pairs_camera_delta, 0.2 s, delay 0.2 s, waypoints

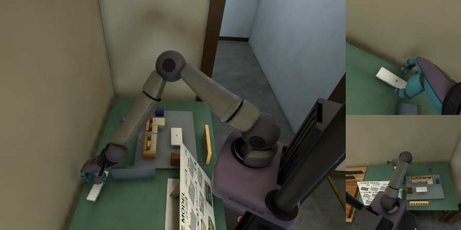R -321 269 919, -4 73 68, -98 -17 13, 56, tips 15 11 124, 24 83 125, 6 82 125, -10 40 66, -22 40 59. Base. Camera 889, 4 -73 -68

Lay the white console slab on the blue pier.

position x=+0 y=+1 z=+1 rotation rx=-0.2 ry=-0.3 rz=+0.0 grip=-1 thumb thumb_x=+0 thumb_y=+0 thumb_z=+0 index index_x=+0 index_y=+0 index_z=+0 middle middle_x=+0 middle_y=+0 middle_z=+0 ring ring_x=+0 ring_y=+0 ring_z=+0 little little_x=+0 little_y=+0 little_z=+0 | base forward=+0 left=-1 turn_left=+0.0
